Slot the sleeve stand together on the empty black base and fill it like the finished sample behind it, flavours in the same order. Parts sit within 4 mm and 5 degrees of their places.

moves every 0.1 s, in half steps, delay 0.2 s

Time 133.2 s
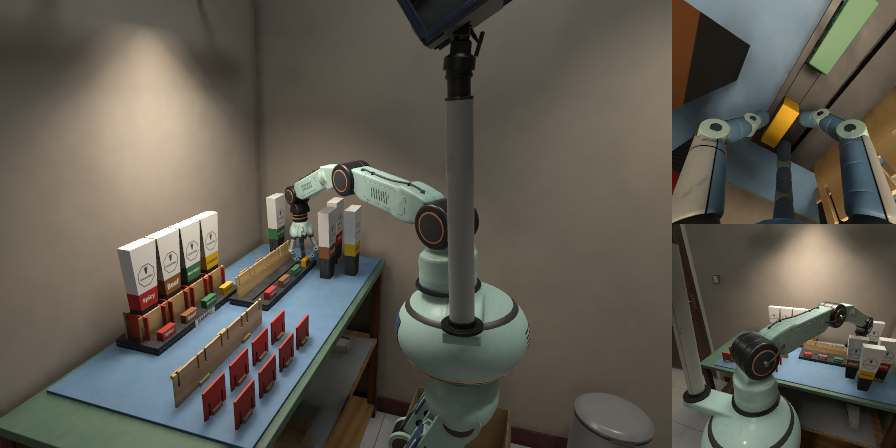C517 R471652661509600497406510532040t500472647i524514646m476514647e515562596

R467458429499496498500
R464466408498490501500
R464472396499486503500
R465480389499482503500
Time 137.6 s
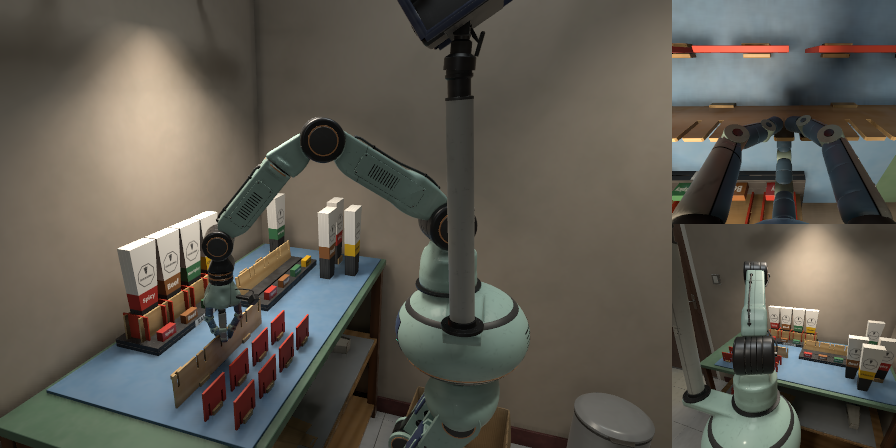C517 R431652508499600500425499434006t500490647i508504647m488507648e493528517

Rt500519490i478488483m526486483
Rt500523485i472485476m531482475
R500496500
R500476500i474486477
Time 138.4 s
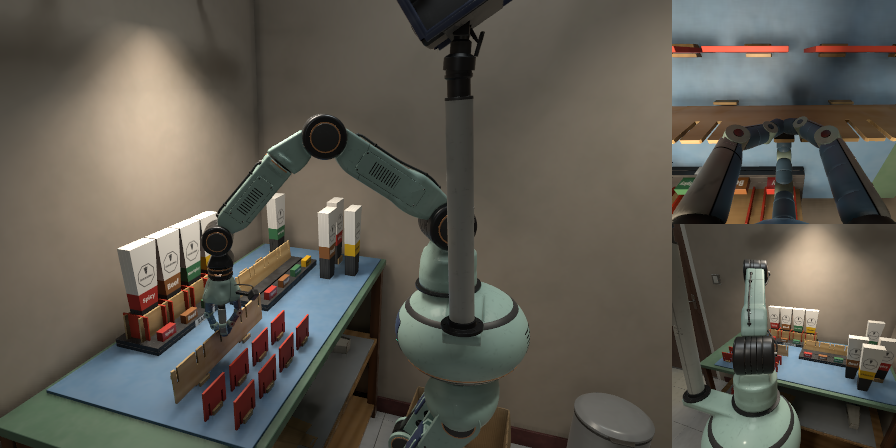C517 R430646508499600500425499434000t500493645i505502645m490506647e496524518

R500490500
hold
hold
R507494533
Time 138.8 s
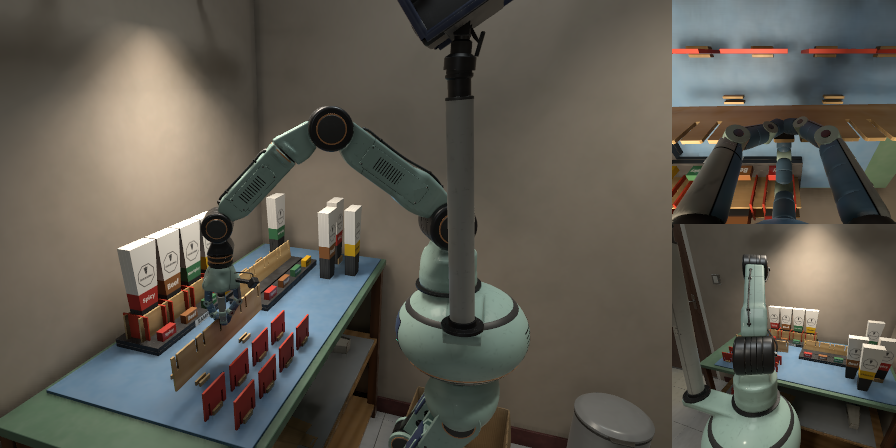C517 R431641508499600500425499434000t500493645i505502645m490506647e498522518

R515488567
R520484592
R522482600
R522484605
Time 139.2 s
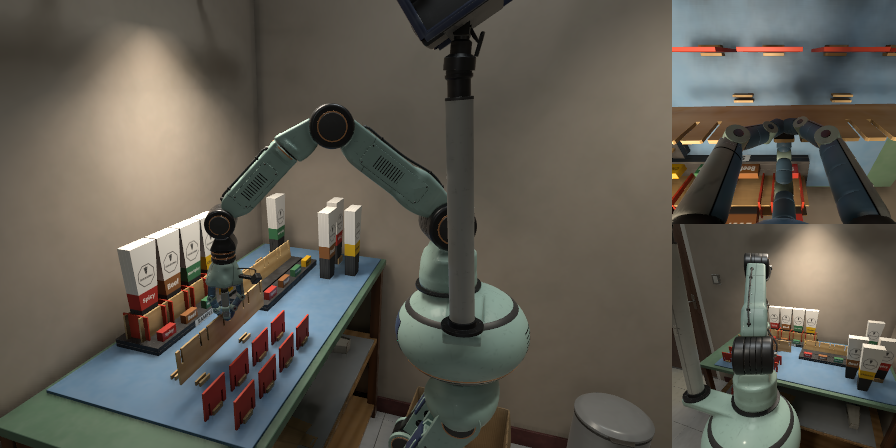C517 R433639517499600500425499434000t500493645i505502645m490506647e500519524

R521486606501502502500
R519490607
R519490607
R520492608
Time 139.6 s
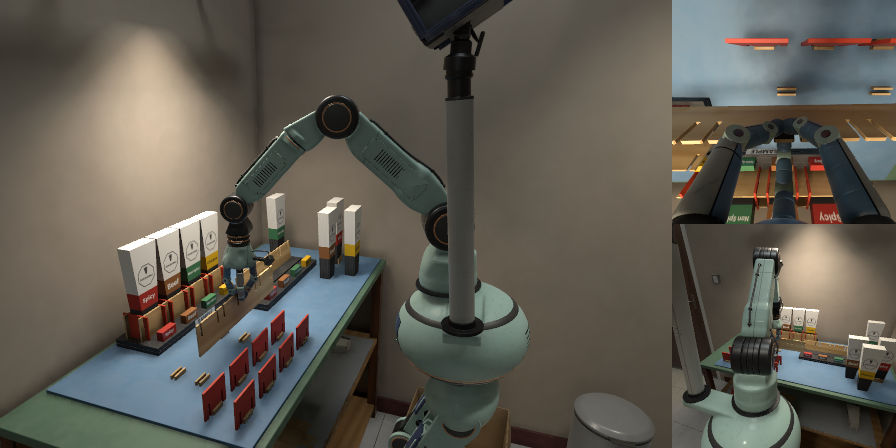C517 R438636540498600500424498435000t500493645i505502645m490506647e504515535

R518494609
R516496610
R516500610501500502500
R518502609
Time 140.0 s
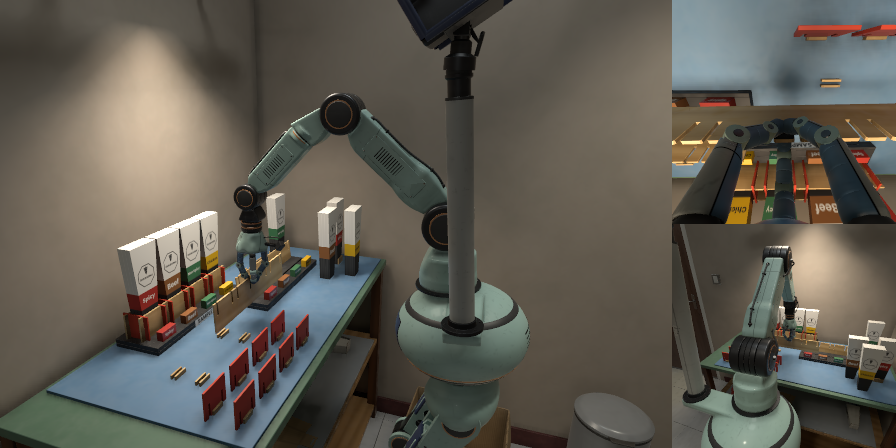C517 R442634564498600500424498435000t500493645i505502645m490506647e507515545

R516502606
R516506606500502500500
R517508607
R517510607
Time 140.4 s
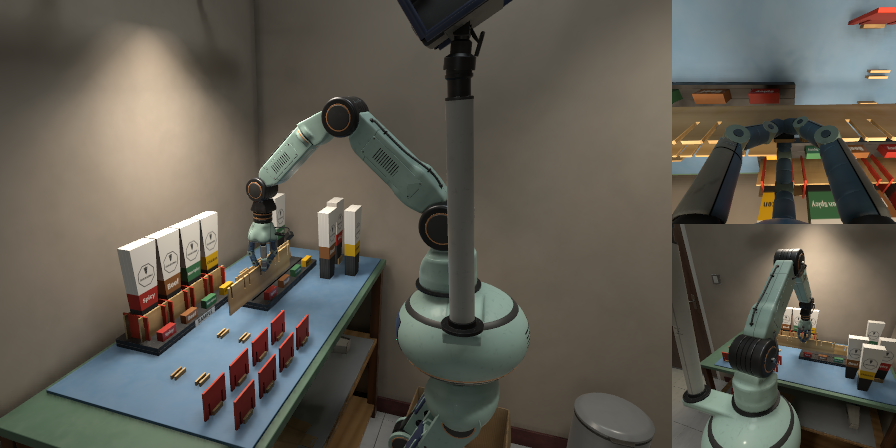C517 R445635587497600499424498435000t500493645i505502645m490506647e508519557

R515514608503500501500
R516518606
R516520601501502502500
R515520588
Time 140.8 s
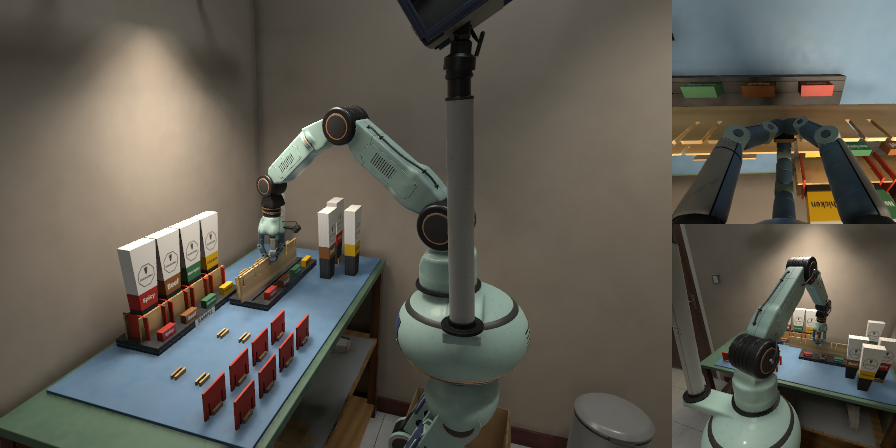C517 R449638611497600500424498435000t500493645i505502645m490506647e508527569

R512520567
R506518536
R501514511
hold
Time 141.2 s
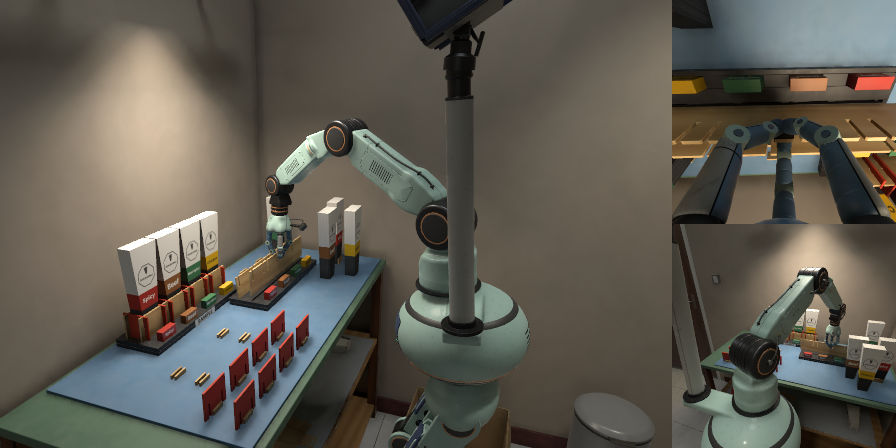C517 R452642628497600499424497436000t500493645i505502645m490506647e509535577

R499502498501500502500
R500500500
hold
hold
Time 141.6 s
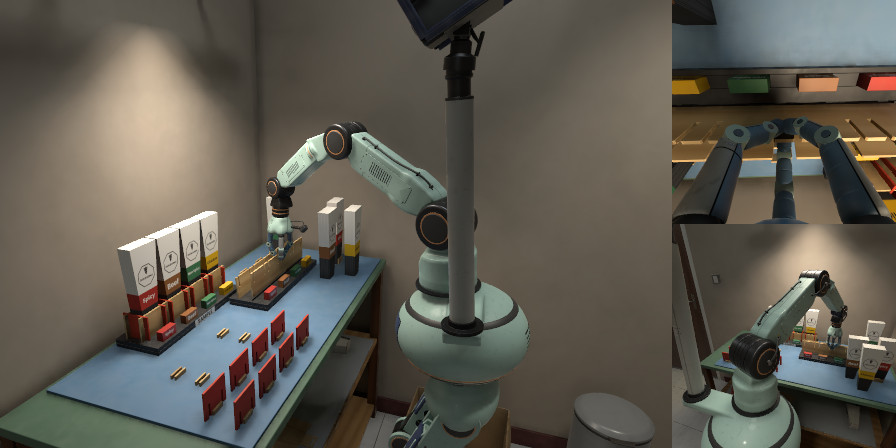C517 R452644628496600500424497436000t500493645i505502645m490506647e509535578

hold
R498502501503500498500
R498506501506500499500
R500514500
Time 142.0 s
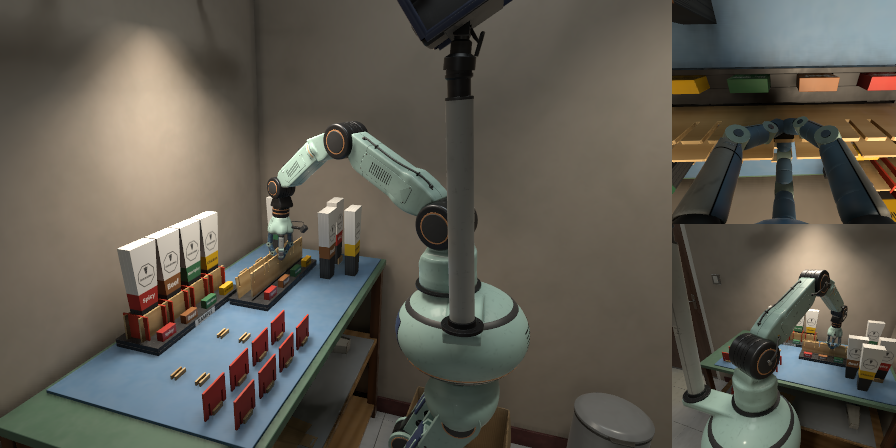C517 R452644629496600501423498436000t500493645i505502645m490506647e509535577

R500516500502500499500
R500512500
R499506498
R498502492
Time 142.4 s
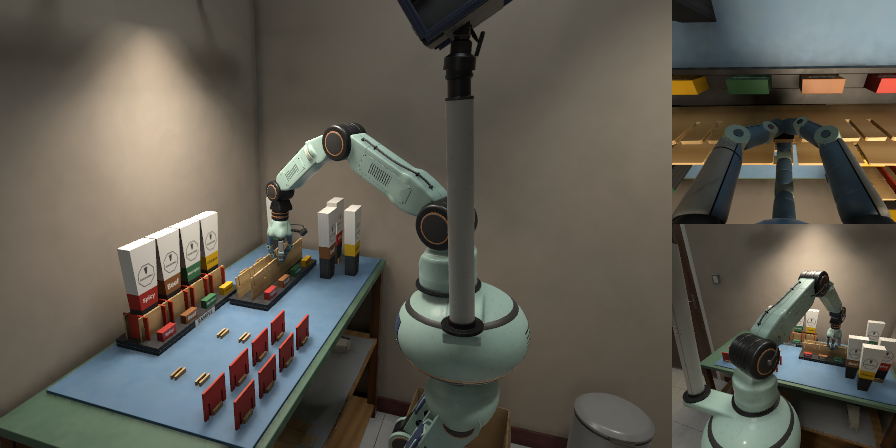C517 R452647629497600503424500436000t500493645i505502645m490506647e508536577

R497502490
R499502494498500501500
R499504498497500502500m530483476
R501504502494500501500
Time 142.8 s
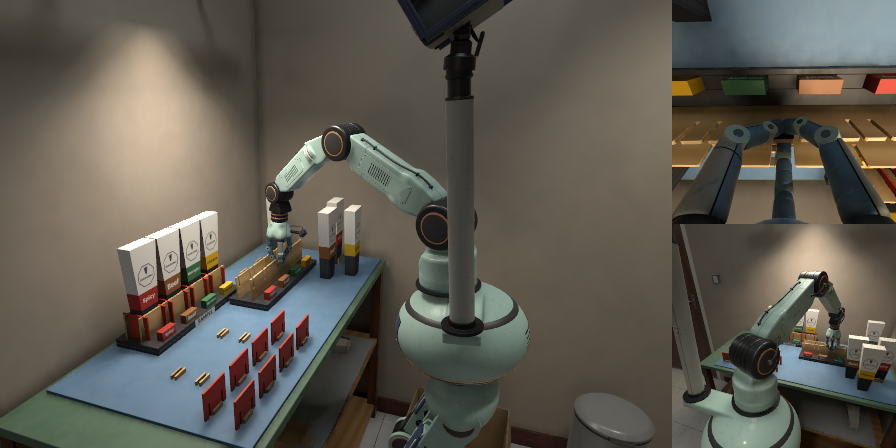C517 R452647628497600503424499436000t500493645i505502645m490505647e508536577

R503502505494500501500
hold
hold
hold
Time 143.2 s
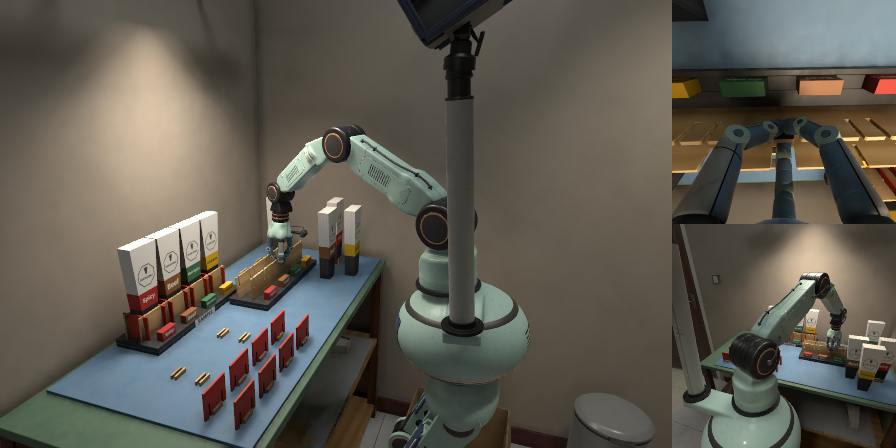C517 R452648628496600499424497436000t500493645i505502645m490506647e508538578

R500504500
R500508500
R495508503
R489504504
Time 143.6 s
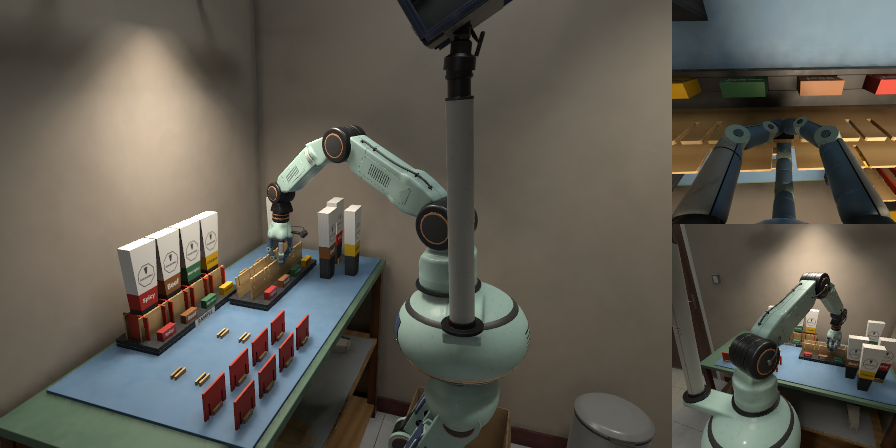C517 R452649628496600499424496436000t500493645i505502645m490506647e508538579

hold
R496500500
hold
hold
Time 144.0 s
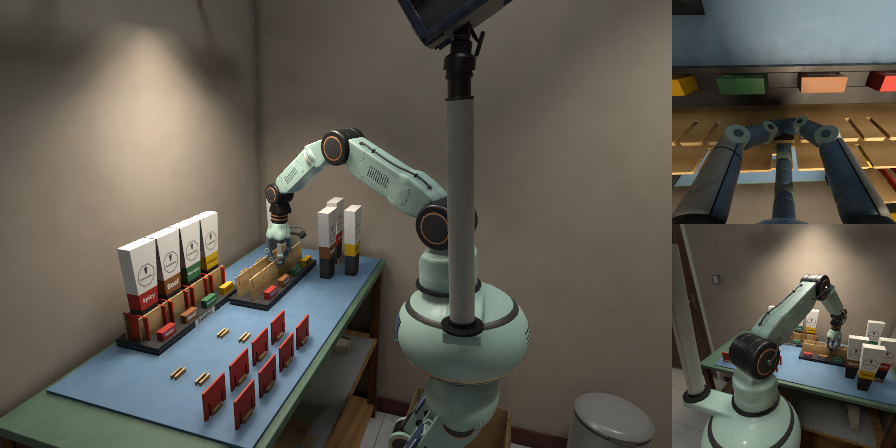C517 R451649629496600499424497436000t500493645i506502645m490506647e507540579

hold
Rt500516490i479489484m524487483
Rt500506497i492496495m509495495
Rt500499500i501500500m499500500
R500500500t500497500i503502500m497501500
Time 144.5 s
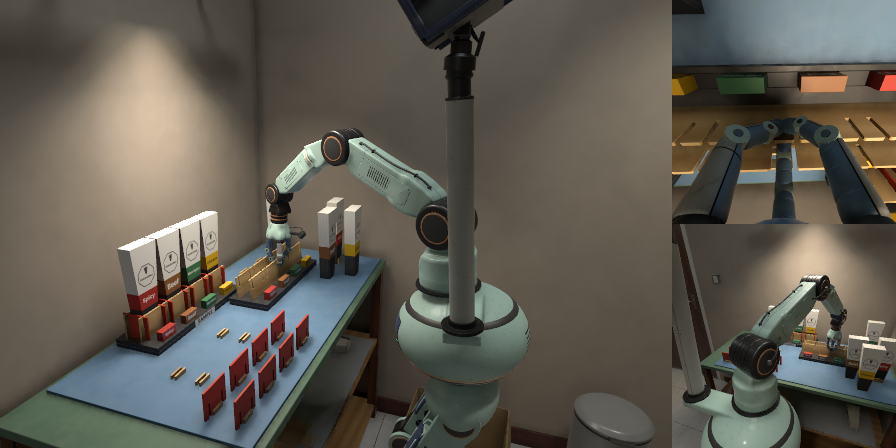C517 R451649629496600499424497436001t500493645i506502645m490506647e507540579

Rt500495500i504502500m496502500
Rt500490500i508505500m494504499
Rt500489501i508506501m496503499
Rt500494501m498502500
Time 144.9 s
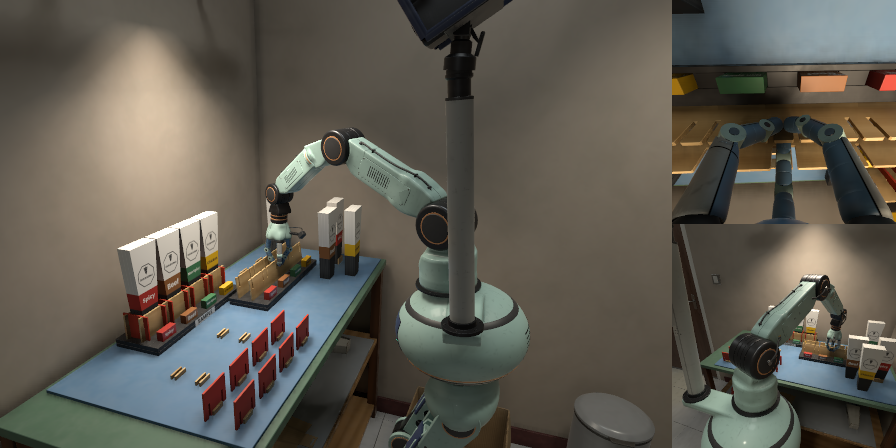C517 R451649629496600499424496436012t500487646i510504645m485508647e507540579

hold
Rt500501500
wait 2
R500482500t500496500i503502500m497501499
R500466500
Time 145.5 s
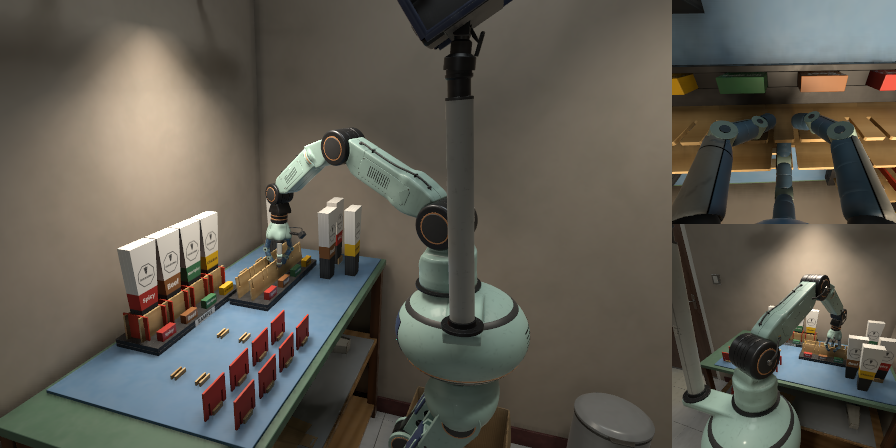C517 R451649629496600499424496436022t500481646i516509646m483510647e507540579

R500458500i503502500m497501500
R500460500500502500500
R501472497500510500500
R502488492499518498500
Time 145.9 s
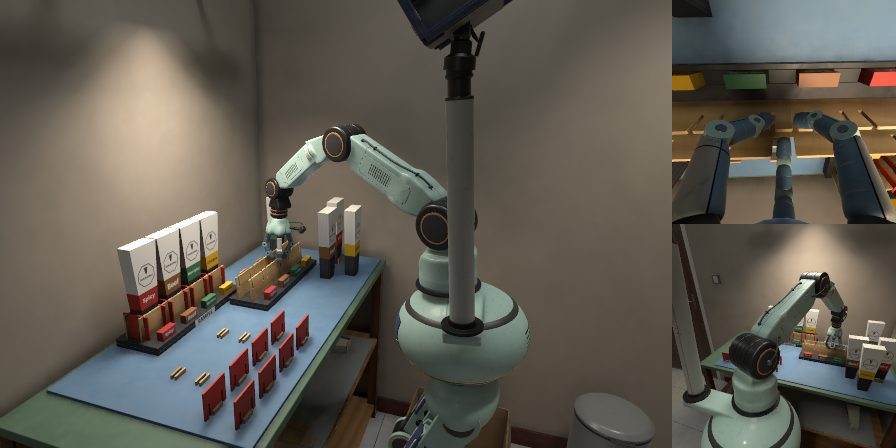C517 R451642629496600500423496436029t500477646i519511646m480511646e509535577

R504494479497532499500
R508496466497546499500
R514496448499556498500
R520498434499566498500
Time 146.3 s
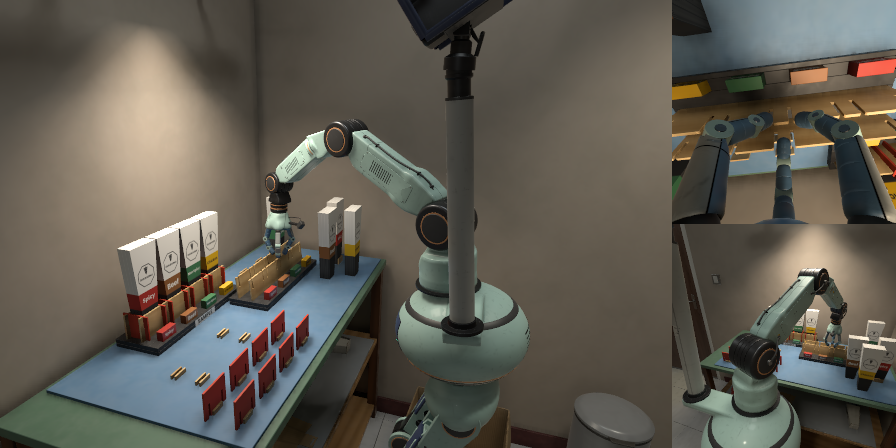C517 R451639626496600499413496451030t500477646i520511646m480511647e510531575

R523500423497570499500
R525502415496574498500
R525502410498574497500
R526502407498576497500
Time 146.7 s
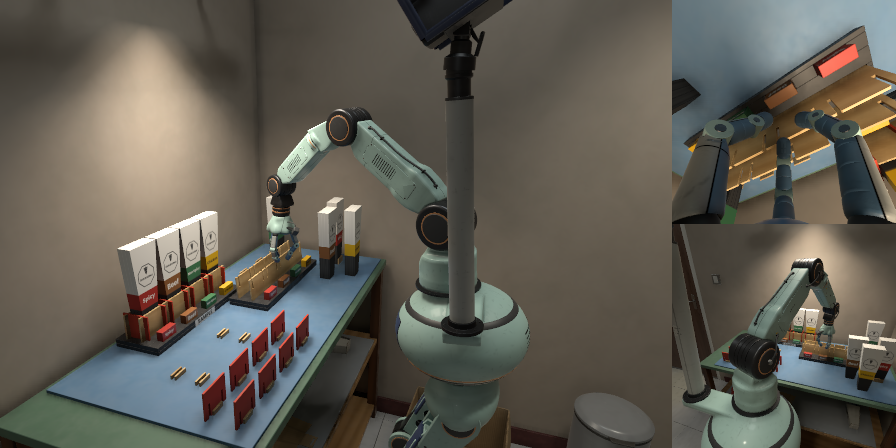C517 R456639611496600500400496498030t500477646i520511646m480511647e512521566

R527504406497576499500
R527504406497574499500
R528504404496574498500
R526504405498576497500
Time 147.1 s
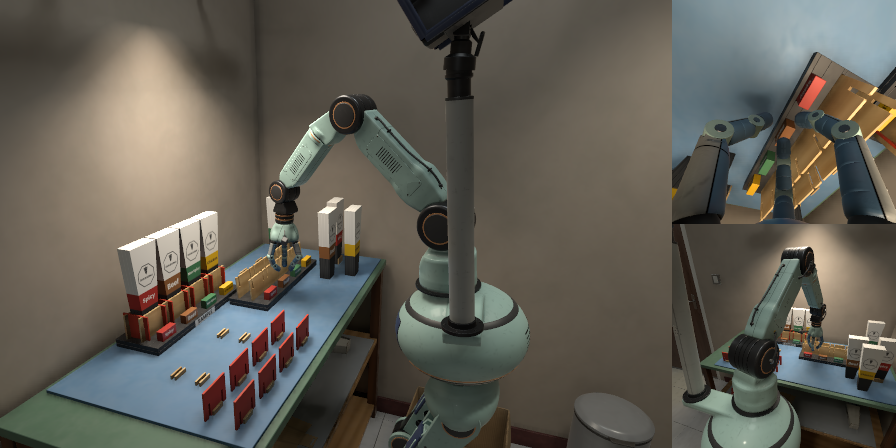C517 R461640591497600500414497552030t500477646i520511646m480511647e514513556

R528506404499576498500
R528506404499576498500
R527504406497576499500
R527504406499576498500
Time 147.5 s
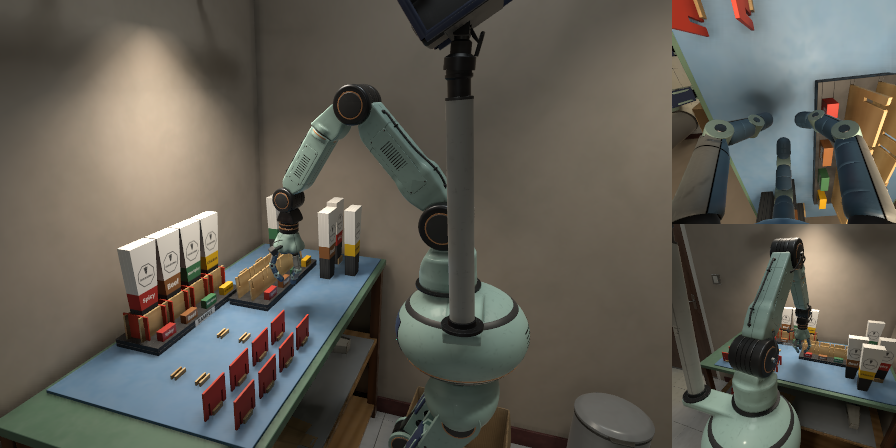C517 R467641570498600501454498589030t500477646i520511646m480511647e516508547

R527506409499574498500
R525506410499576498500
R524506417499576498500
R522504421500576500500
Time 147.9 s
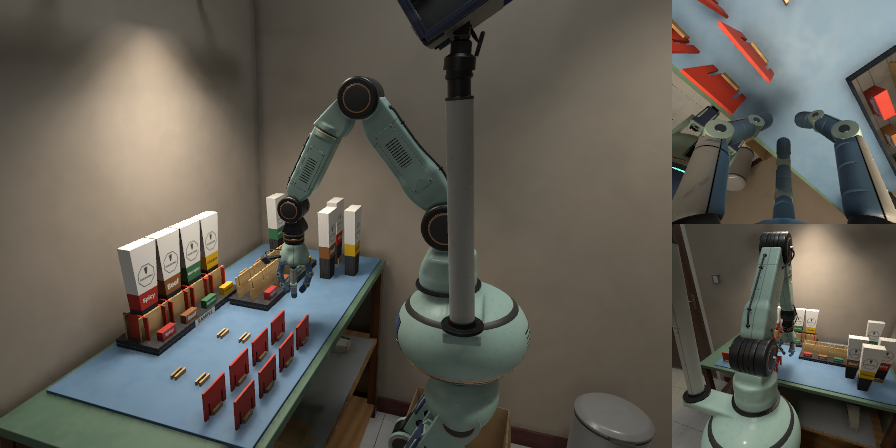C517 R473642550499600501509499600030t500477646i520511646m480511647e517504537

R521504431500572500500
R516504443497566499500
R509504463497552499500
R505504484500534500500
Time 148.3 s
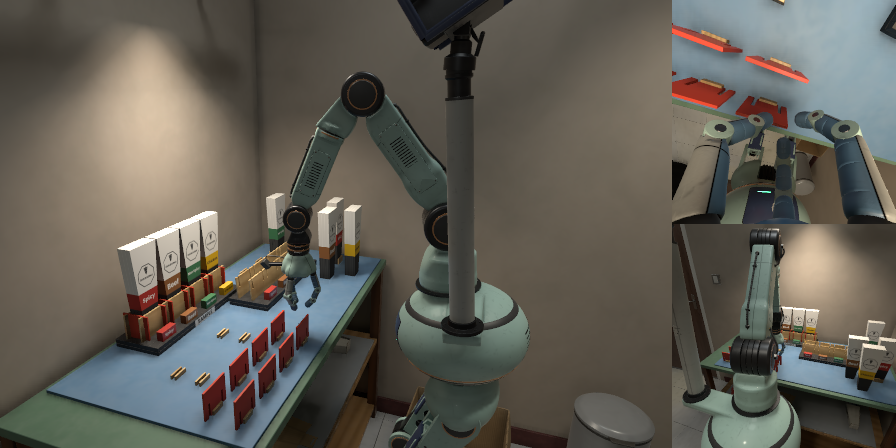C517 R477643533499600501559499581030t500477646i520511646m480511647e518503530

R502512495500516500500
R502518499
R500512500
hold
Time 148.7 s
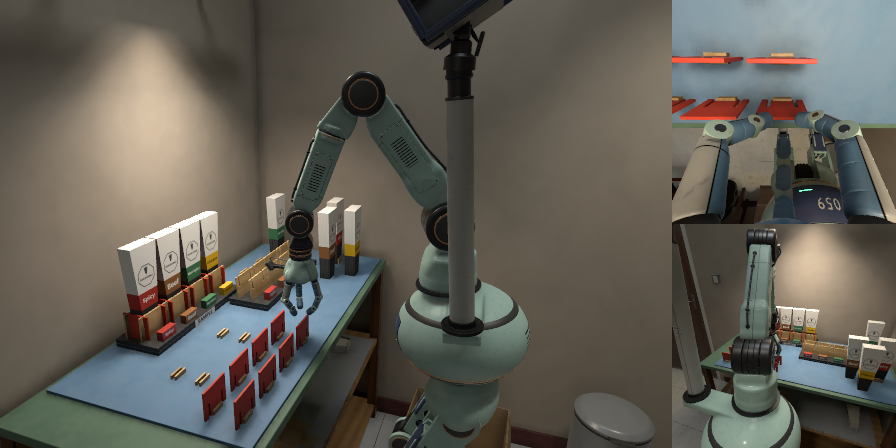C517 R478645530500600501575500566030t500477646i520511646m480511647e516504529

hold
hold
R500516500t500504500i496498500m504498500
R501530497
R501534497t500504500i496498500m505498500
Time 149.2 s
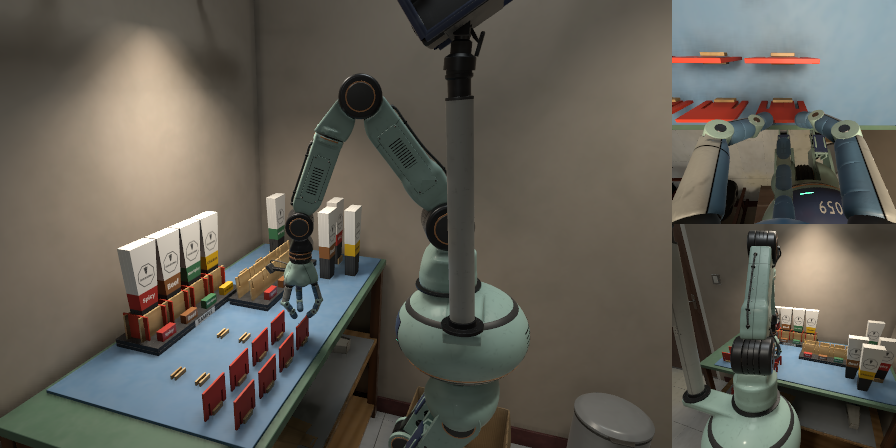C517 R478646530500600500575500567030t500477646i520511646m480511647e515505529

R501528497t500504500i496498500m505498500
R500516500t500504500i496498500m505498500
Rt500504500i496498500m505497500
R500500500t500504500i496498500m505497500
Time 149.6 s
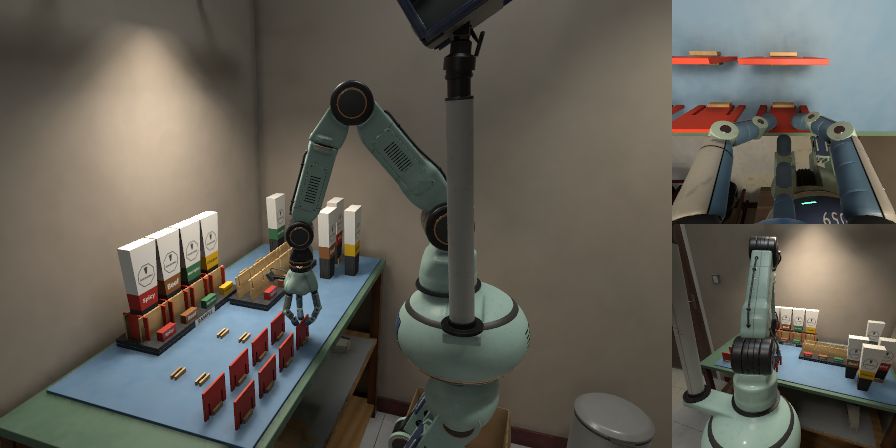C517 R478653529500600500575500567018t500483646i515509647m486509647e510509529

Rt500504500i496497500m505497500
Rt500504500i496497500m503498500
Rt500501500i499500500m502498499
Rt500508495i488495493m513492491
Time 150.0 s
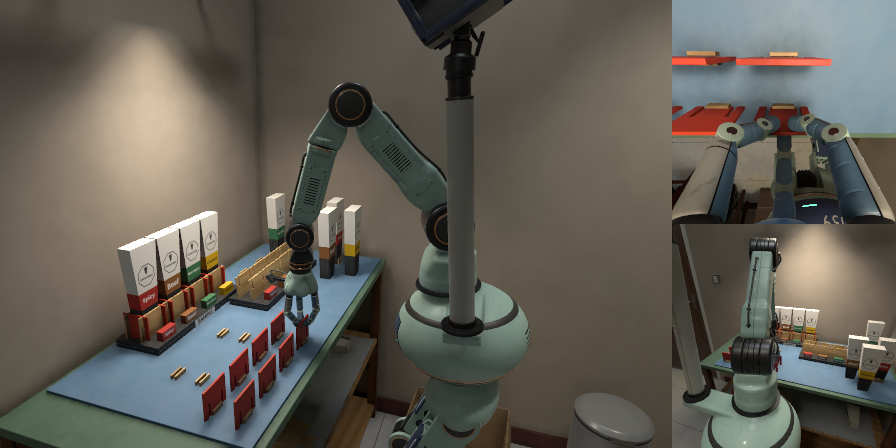C517 R478653529500600500575500567009t500487647i511506647m490506648e510509529

Rt500517490i478489484m524486482
R500496500t500522485i472486477m530482474
R500474500t500520488i476491483
R498450501500498500500t500519488m529481475
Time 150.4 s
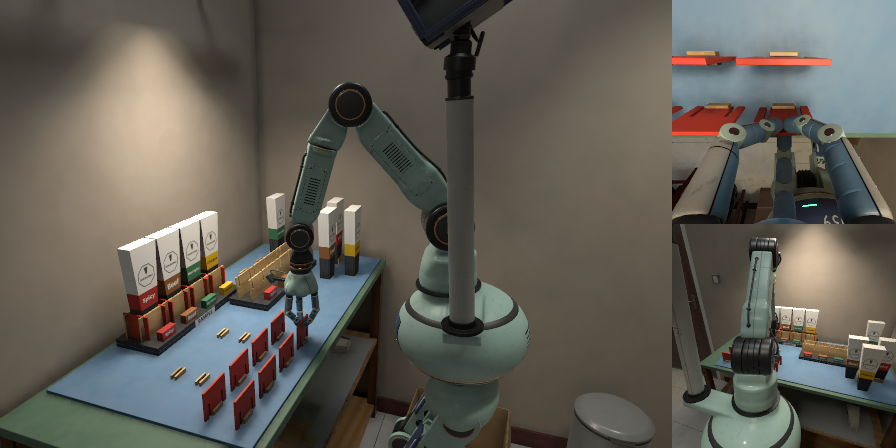C517 R478653529500600500575500567001t500491645i506501644m491506646e510509529

R491440512500486500500i477493484
R479438528499470498500i476490481m527481476
R456442552499452498500
R436444573500438500500
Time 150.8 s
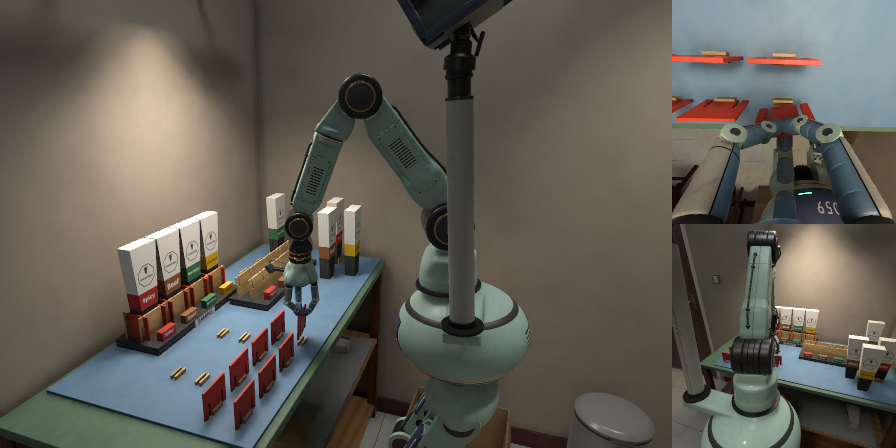C517 R477642531500600500570500572000t500492644i506500643m492506646e519502530

R427452587500432500500
R423462592500430500500
R420472591500432500500
R417474593500430500500
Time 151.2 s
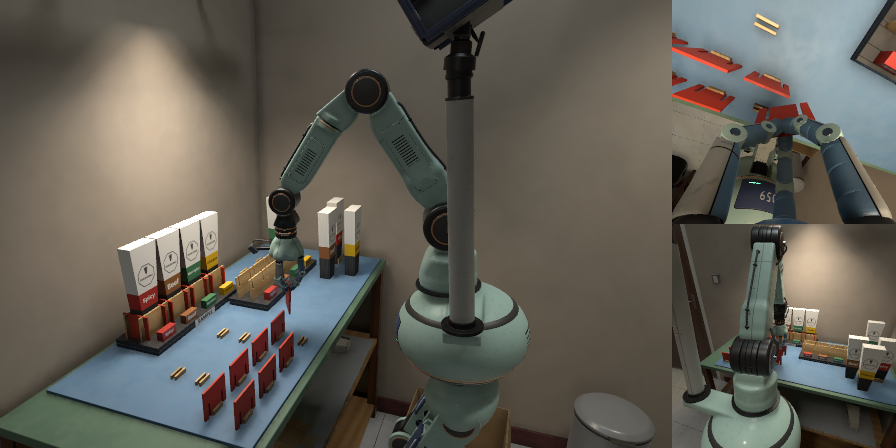C517 R464631547500600500531500595000t500492644i506500643m492506646e519503537

R417480593500432500500
R413484595501432502500
R413488595501432502500
R417492588501434502500
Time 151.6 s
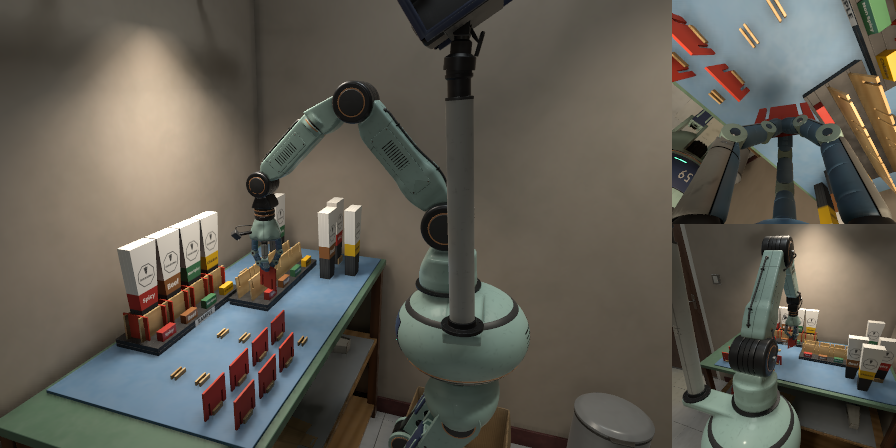C517 R446626567501600500481500598000t500492644i506500643m492506646e510512546

R432496571501442502500
R454500549501456502500
R477508524501474502500
R494516506
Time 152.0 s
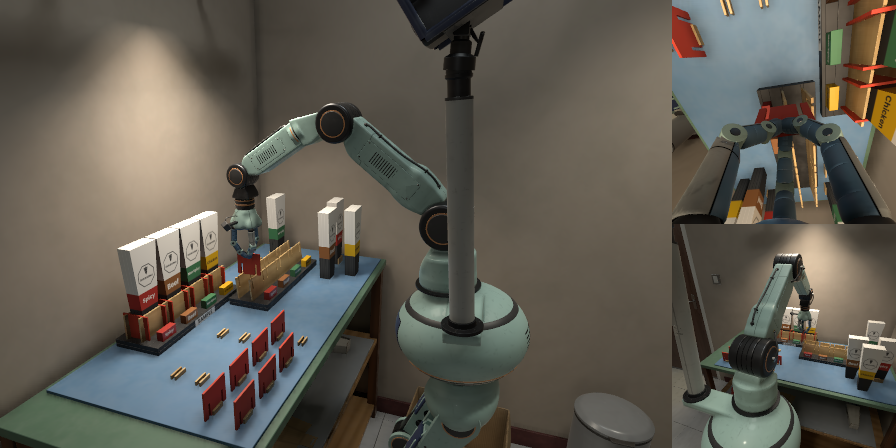C517 R430624585501600500440500580000t500492644i506500643m492506646e502525554

R500512500
R500506500
hold
hold
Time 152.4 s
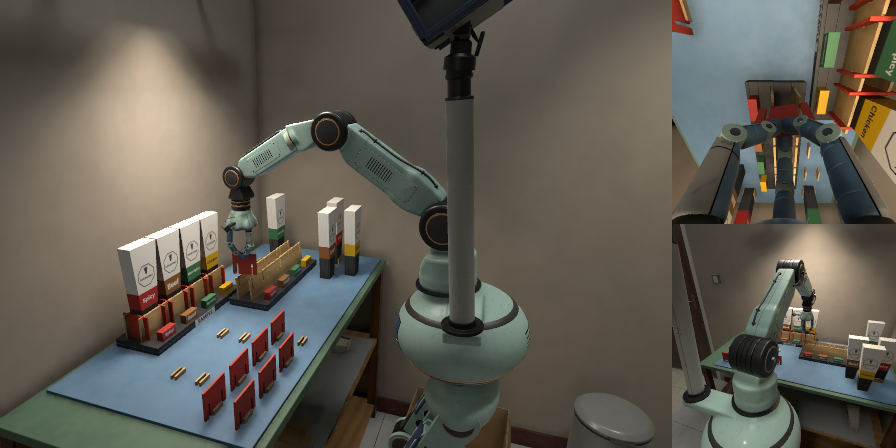C517 R429627586500600500434500575000t500492644i506500643m492506646e501526554

R501504497505516502500
R501508497508530502500
R500508500505524502500
R500512500
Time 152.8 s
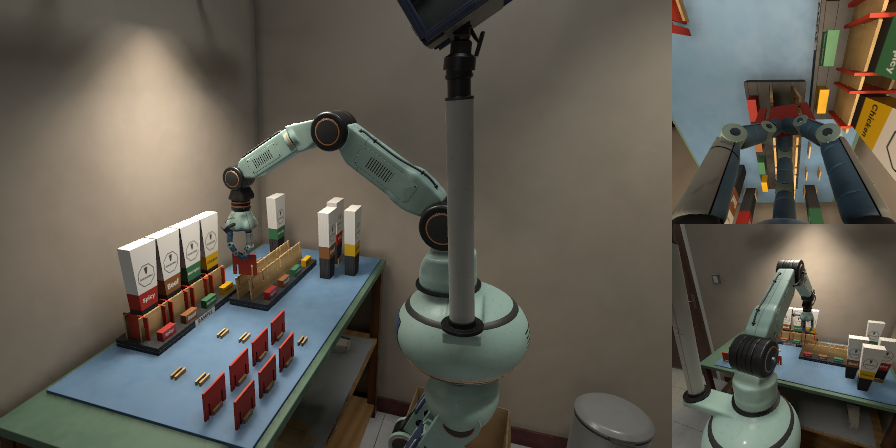C517 R429628586499600503440497580000t500492644i506500643m492506646e501526553

R502528499
R502544499
R500546500
R500538500
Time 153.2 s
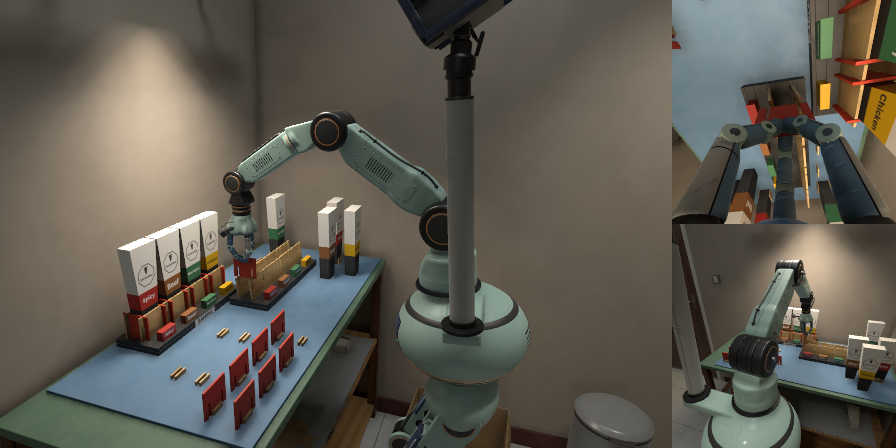C517 R429632586499600504446496584000t500492644i506500643m492506646e499528554

R498524501
R498510501
R498504501
R502506499
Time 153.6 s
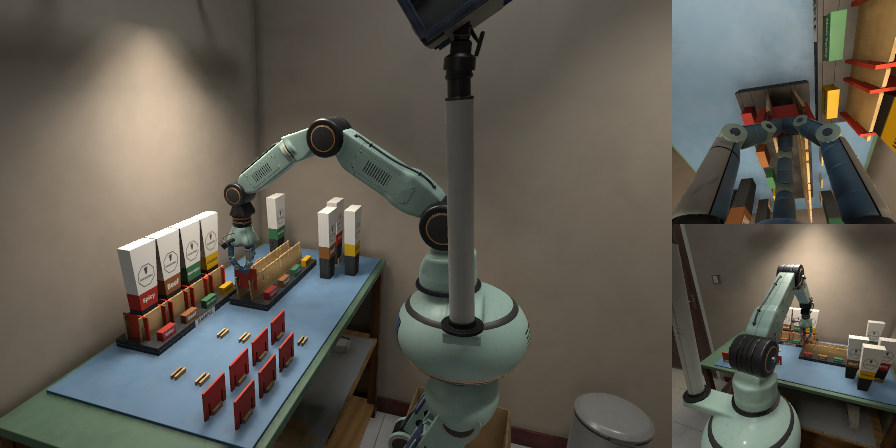C517 R429639586499600504446496584000t500492644i506500643m492506646e497531555

R502506499
hold
hold
hold
